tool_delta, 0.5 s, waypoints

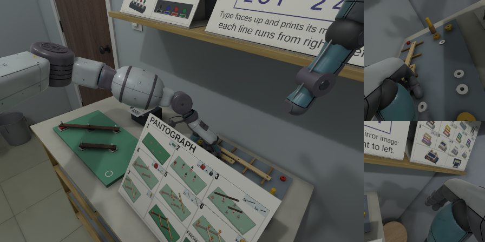R 192 87 174, 0 100 -1, 100 0 7, 119, tips 21 -14 152, 30 130 154, 6 130 155. L 125 602 604, 2 100 -1, -94 2 33, 17, tips 24 -32 133, 26 -84 135, 9 -54 93. Base. Camera 609, 3 58 81, 100 -6 0

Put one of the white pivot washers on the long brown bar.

R501500499500500499500t500500500 L499501501500500500491t500495500i501508501m501500500 B500500500
